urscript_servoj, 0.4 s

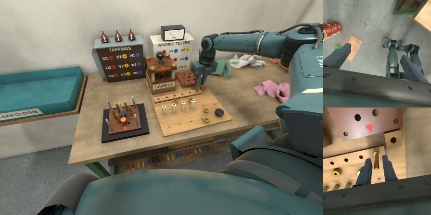R joints 97 64 -116 70 100 -72 18, 492 -498 77, 1 1 -100, -24 -97 -1, 24. L joints 0 115 17 117 120 -93 32, 332 365 313, 0 0 -100, 0 -100 0, 110. Torso joints 387. Base. Head -30 48. Camera 98 -39 514, 58 -34 -74, -50 -87 0
servoj([1.6972, 1.1153, -2.0329, 1.2248, 1.7535, -1.2537, 0.3092]) # right
rq_move(200) # right
servoj([0.0048, 1.9987, 0.2969, 2.0502, 2.0868, -1.6184, 0.5577]) # left
rq_move(0) # left
set_torso([0.387])
set_base([0.000, 0.000, 0.0000])
set_head([-0.5220, 0.8316])

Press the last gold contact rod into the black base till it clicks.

servoj([1.6957, 1.1156, -2.0326, 1.2242, 1.7533, -1.2526, 0.3087]) # right
rq_move(255) # right
set_base([0.000, 0.000, -0.0001])
